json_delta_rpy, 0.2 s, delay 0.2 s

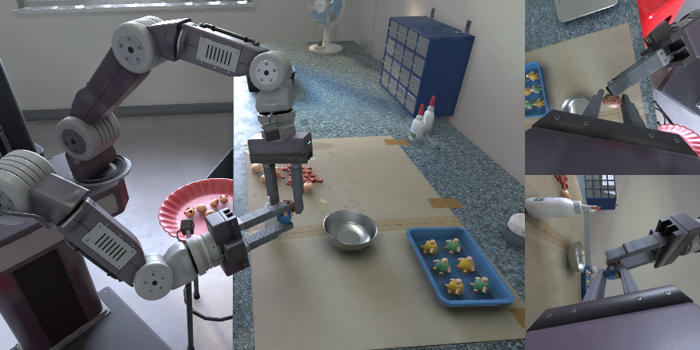R 544 315 904, 36 93 11, -21 -4 98, 30. L 534 340 911, 23 -9 -97, -92 -35 -18, 38. Camera 888 -126 1361, -56 63 -54, 75 66 -2

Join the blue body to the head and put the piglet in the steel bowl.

{"right": {"position": {"x": 1.1, "y": -0.5, "z": -1.5}, "grip": 0.00}, "left": {"grip": 0.26}}
